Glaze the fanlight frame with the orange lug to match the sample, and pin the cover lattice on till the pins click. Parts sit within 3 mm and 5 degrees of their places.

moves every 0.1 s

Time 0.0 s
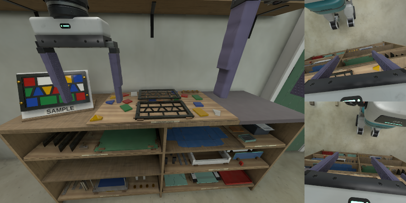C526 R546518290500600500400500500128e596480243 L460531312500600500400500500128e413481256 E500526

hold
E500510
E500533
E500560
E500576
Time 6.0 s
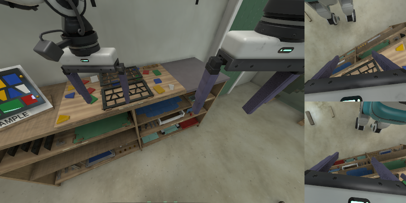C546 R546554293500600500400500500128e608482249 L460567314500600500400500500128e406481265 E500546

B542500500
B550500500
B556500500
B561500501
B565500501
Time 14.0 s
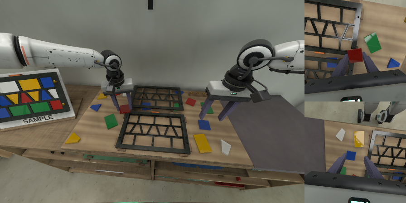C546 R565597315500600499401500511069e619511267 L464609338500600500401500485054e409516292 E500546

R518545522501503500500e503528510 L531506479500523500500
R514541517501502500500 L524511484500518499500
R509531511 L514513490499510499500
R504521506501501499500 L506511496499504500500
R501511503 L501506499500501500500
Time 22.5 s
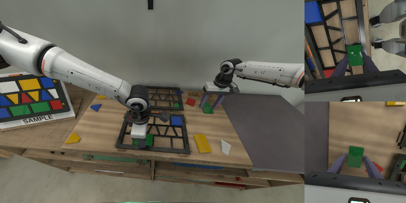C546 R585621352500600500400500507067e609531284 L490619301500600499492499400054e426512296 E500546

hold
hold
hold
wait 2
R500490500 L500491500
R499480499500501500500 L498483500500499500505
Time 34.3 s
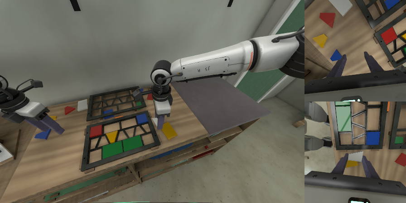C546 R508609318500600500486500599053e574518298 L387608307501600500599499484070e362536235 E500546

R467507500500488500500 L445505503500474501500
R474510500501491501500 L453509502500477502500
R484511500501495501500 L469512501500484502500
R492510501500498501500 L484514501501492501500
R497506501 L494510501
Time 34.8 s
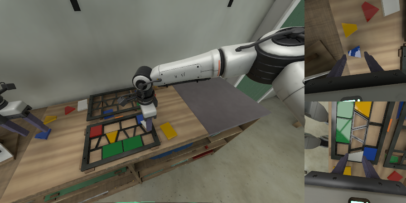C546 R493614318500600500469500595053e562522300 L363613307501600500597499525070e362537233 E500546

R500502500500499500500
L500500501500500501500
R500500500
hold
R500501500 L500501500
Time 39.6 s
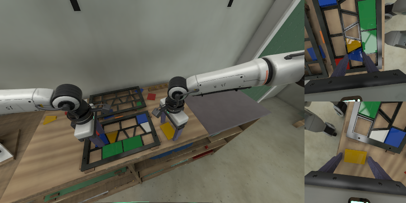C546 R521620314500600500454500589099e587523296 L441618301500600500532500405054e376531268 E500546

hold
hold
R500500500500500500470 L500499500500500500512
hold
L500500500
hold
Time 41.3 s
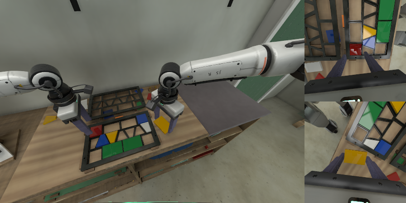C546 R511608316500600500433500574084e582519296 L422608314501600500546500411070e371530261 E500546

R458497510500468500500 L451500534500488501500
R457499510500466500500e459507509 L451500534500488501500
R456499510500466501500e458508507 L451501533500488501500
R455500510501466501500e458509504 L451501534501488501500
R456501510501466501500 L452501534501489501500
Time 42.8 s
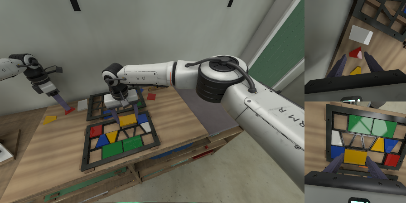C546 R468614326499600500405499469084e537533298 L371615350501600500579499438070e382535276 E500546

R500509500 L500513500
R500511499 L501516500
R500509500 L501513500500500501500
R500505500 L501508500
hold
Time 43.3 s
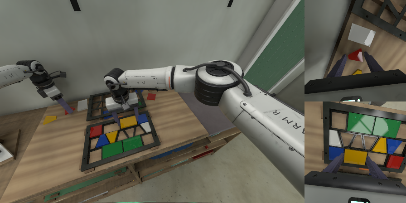C546 R468619325499600500405499469084e536536298 L371621350500600500579500438070e382538277 E500546

hold
R500500500500500499512 L500500500500500500470
hold
hold
hold
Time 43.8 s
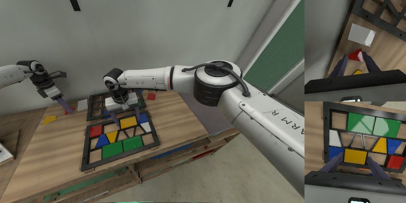C546 R468619325500600500405500469096e536536298 L371621350500600500579500438054e383538277 E500546

hold
hold
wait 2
R500491500 L500489500
R502482500 L502478499
R514476502 L512472495500502500500
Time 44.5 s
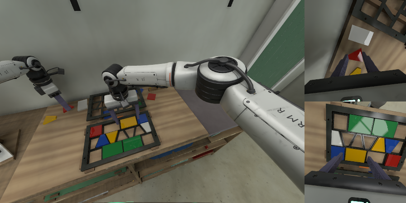C546 R468614326500600500405500469096e536534298 L372615349500600500578500438054e382536276 E500546

R527476504 L524473488500504500500
R540482506 L538481482500507500500
R548489507 L548491477499509500500e489490484
R553494509 L554498475499510499500e492492487
R555496509 L556500475499510499500
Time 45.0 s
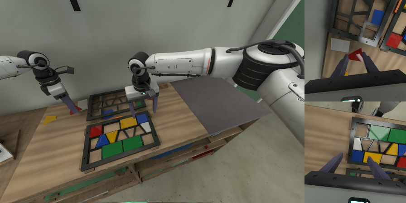C546 R493606330500600500405500469096e559527301 L396608338499600501568501427054e375529267 E500546

R555496508e548493496 L556500474499511499500
R555495508e545492493 L557500474499511499500
R555495508e545495490 L557501474499510499500
R555496509e542497488 L557501474499510499500
R555496509 L557500474500511499500
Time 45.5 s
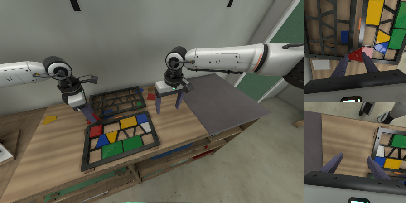C546 R523604334500600500405500469096e584524297 L427608324499600500552501415054e376528269 E500546

R554496508 L557500474500511499500
R554495509 L556501474499510499500
R554496509 L554502475499510499500e521494523
R550496508 L550505477499509499500
R543496506500500500500 L543509480499508499500
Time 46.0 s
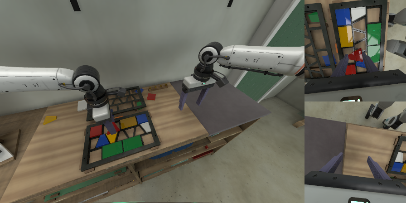C546 R551602339500600500405500469096e603525287 L455610311499600500535500407054e387526280 E500546

R532497505 L529513487500506499500
R521499504 L515514493500503499500
R509499502 L506509497
hold
R500500500
hold
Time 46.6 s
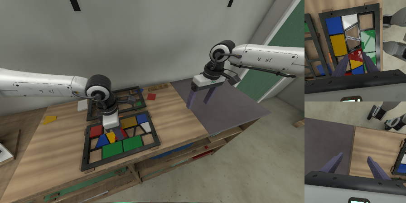C546 R559601340500600500405500469096e609525284 L462614308500600500532500405054e392528285 E500546

L500501500
L500504500
R500500500 L500508500
L500509501
L500509500500500500512
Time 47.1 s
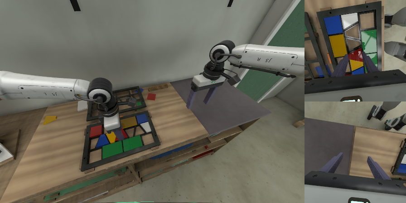C546 R559601340500600500405500469096e608525284 L462618308500600500532500405054e393529286 E500546

L500506500
hold
hold
hold
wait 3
L500489500
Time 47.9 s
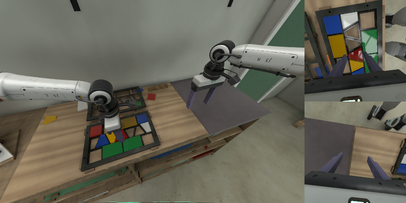C546 R559601340500600500405500469096e608525284 L462619308500600500532500405066e393530286 E500546

L497479502500500500534
L485477511
L470481521500499500500e485490485
L459488528500498500500
L454494532500497500500
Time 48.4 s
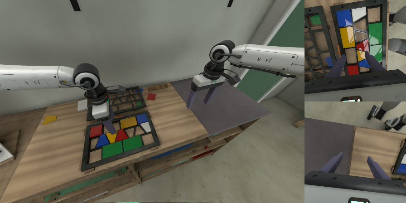C546 R559601340500600500405500469096e608525284 L450609316500600500533500406086e386526279 E500546

L451498534
L450500535500498501500
L449501535500497501500
L449500535500497501500
L450500536501498501500
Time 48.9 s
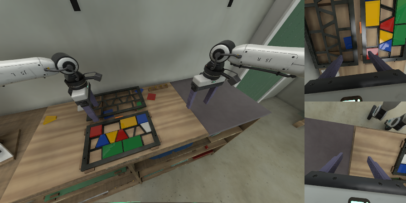C546 R559601340500600500405500469096e609525284 L423608335501600499538499407100e381529274 E500546

L451500536501498501500e504500504
L451501535501497501500
L452501535
L456506531500498501500
L462509527501498501500
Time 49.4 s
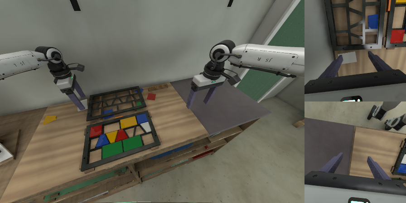C546 R559601340500600500405500469096e609525284 L397609353501600499541499409100e386531280 E500546

L475512519
L486514511
L495510506
hold
hold
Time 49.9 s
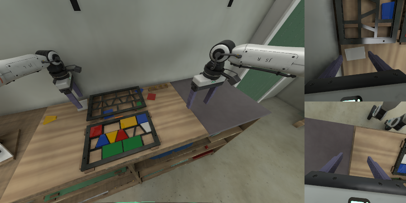C546 R559601340500600500405500469096e609525284 L389614359500600500542500409100e390535284 E500546

hold
L500507500
L500513500
L500515500
L500514500500499500500
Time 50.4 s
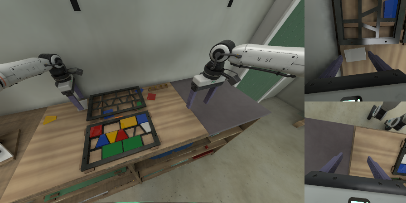C546 R559601340500600500405500469096e608525284 L389618359500600500542500409100e391537285 E500546

L500508500
L500503500
hold
L500500499500500500470
hold
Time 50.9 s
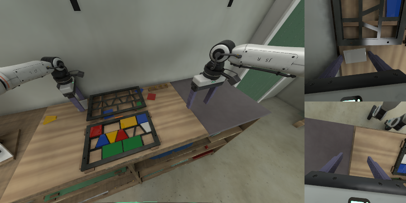C546 R559601340500600500405500469096e608525284 L389621359500600500543500410100e391538285 E500546

hold
hold
hold
hold
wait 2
L500490500
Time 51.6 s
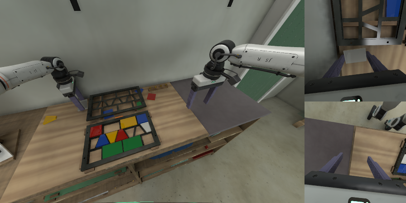C546 R559601340500600500405500469096e608525284 L389621359500600500543500410084e391538285 E500546

L501479499500499500500
L509472494500493500500
L521472486500486500500
L533480477500477500500
L543491470499469500500e486486484
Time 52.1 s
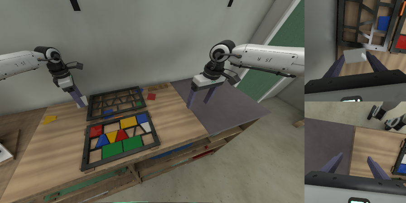C546 R559601340500600500405500469096e608525284 L397608353499600501561501421084e385531279 E500546

L548498466499465499500e489489487
L550500465499464499500e493492491
L550500465499465499500
L549500466500465499500
L549501466500464499500
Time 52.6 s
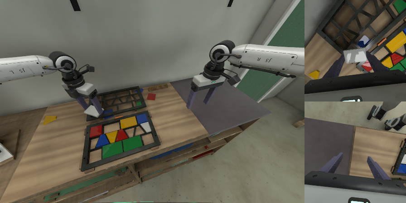C546 R559601340500600500405500469096e608525284 L424608334499600501597501475084e381527274 E500546

L549501466499465499500
L545505469499468499500
L538509474499472499500e510496510
L526514482499481499500
L514514491500490499500
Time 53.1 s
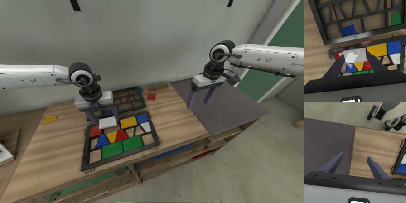C546 R559601340500600500405500469096e608525284 L445612320500600500596500528084e385525279 E500546

L505509496
hold
L500500500
hold
hold
L500504500
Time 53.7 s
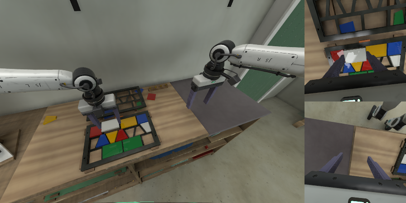C546 R559601340500600500405500469096e609525284 L446614319500600500595500531084e386526279 E500546

L500508500
L500510500
L500509500500500500512
L500505500
hold
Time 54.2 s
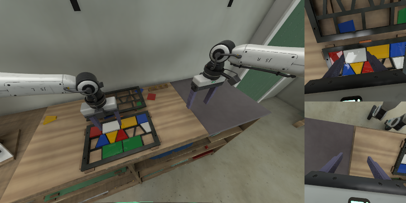C546 R559601340500600500405500469096e609525284 L446619319500600500595500531084e386528280 E500546

hold
hold
hold
L500491500
L497482501500500500474
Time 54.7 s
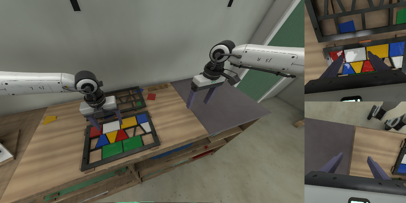C546 R559601340500600500405500469096e609525284 L446617318500600500595500531096e386528280 E500546

L485478503
L471479504
L458486506500499500500
L450494507
L446498508e482502475
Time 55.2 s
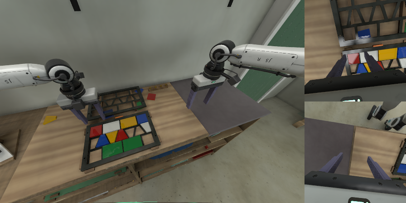C546 R559601340500600500405500469096e609525284 L426608322501600500595499532070e377527269 E500546

L445499508500499501500
L445500508500498501500
L444500508
L444500508
L445500509500499500500
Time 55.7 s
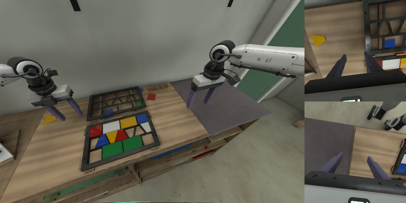C546 R559601340500600500405500469096e609525284 L395608326501600500594499534070e370529257 E500546

L445500509
L444500508500499501500e498501495
L445501508e500499499
L448502508e502499504
L453506507500499501500e503503507
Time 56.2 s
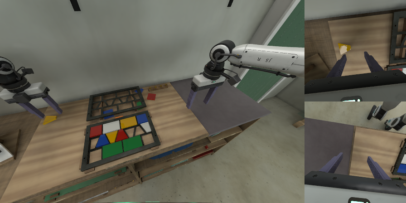C546 R559601340500600500405500469096e609525284 L366609330501600500594499535070e369530256 E500546

L461509507e504506509
L474513505e505503509
Re499498500 L486513503e503504506
L495507502
hold
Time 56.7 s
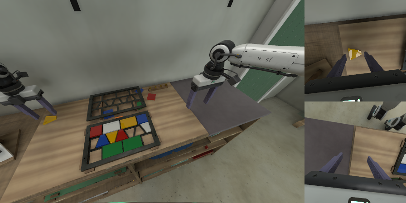C546 R559601340500600500405500469096e608524284 L356614332501600500593500536070e371533260 E500546

L500501500
hold
L500501500
L500507500
L500513500
L500515501
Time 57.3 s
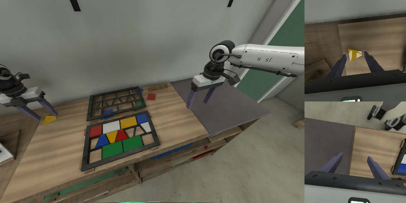C546 R559601340500600500405500469096e608524284 L356617332500600500593500536070e371534260 E500546

L500514501
L500508501
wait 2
L500500500500500500469
L500500500
hold
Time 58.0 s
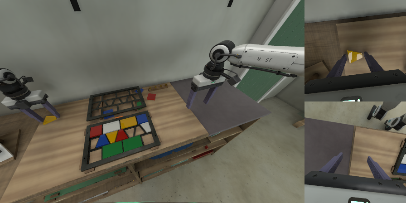C546 R559601340500600500405500469096e608524284 L356621332500600500593500536070e371535261 E500546

hold
hold
hold
hold
hold
L500490500
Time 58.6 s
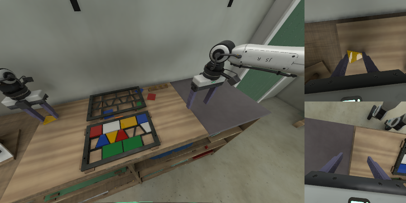C546 R559601340500600500405500469096e608524284 L356621332500600500593500536054e371535261 E500546

L502480500
L510473498500504500500
L522473496500509500500
L537481493500515500500
L549491491500519500500
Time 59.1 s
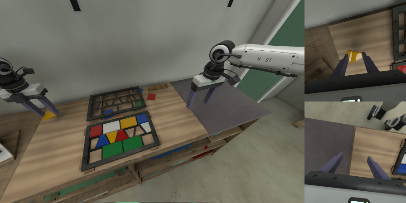C546 R559601340500600500405500469096e608524284 L368609330499600501598501519054e369531256 E500546

L555497490499522500500
L557500490499523499500e501494501
L558501490499523499500
L558500489499523499500
L558500489499523499500
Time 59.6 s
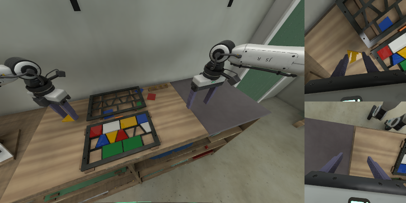C546 R559601340500600500405500469096e608524284 L399608325499600500597501476054e369529256 E500546

L557500490500523499500
L557501490500523499500
L558500490500523499500e514494523
L558500489499522499500e518490526
L557500490499522499500
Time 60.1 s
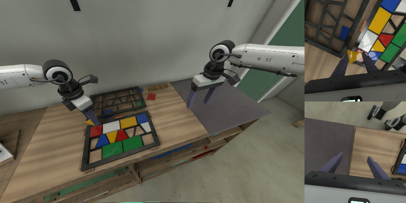C546 R559601340500600500405500469096e608524284 L431608319499600500578501438054e376526267 E500546

L557501490500523500500
L557500490500523499500
L557500489500523499500
L555501490500522499500
L550506491500520500500e534499527
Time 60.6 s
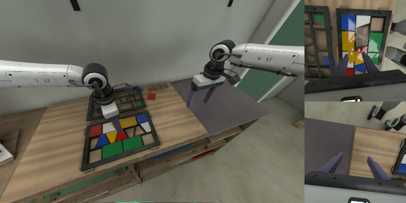C546 R559601340500600500405500469096e608524284 L461609313499600500545501411054e392524284 E500546

L542510493500517499500e534501523
L529512495500511499500
L514513498500505499500
L505509500500502499500
hold
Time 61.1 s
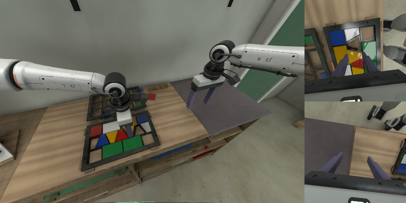C546 R559601340500600500405500469096e608524284 L472615311500600500531500405054e403526292 E500546

hold
hold
L500503500
L500507499
L500509499
L501508500500499500512
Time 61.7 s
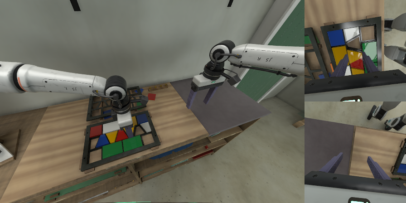C546 R559601340500600500405500469096e608524284 L472618311500600500531500405054e403528292 E500546

L501505500
hold
hold
hold
hold
L500490500
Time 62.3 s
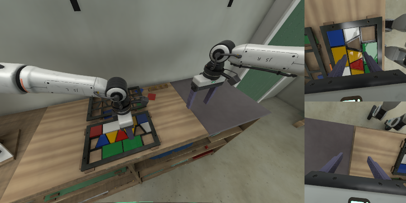C546 R559601340500600500405500469096e608524284 L472618311500600500532500405066e403528292 E500546

L498480503500500500521
L490477514
L481480528
L474487540
L469495546
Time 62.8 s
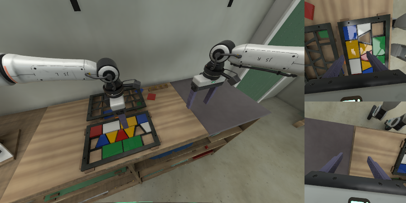C546 R559601340500600500405500469096e608524284 L463608325500600500532500405087e399525290 E500546

L467499548
L467500549e502504502
L468500550e507504505
L469501549501501501500e511506507
L471502545e514506508
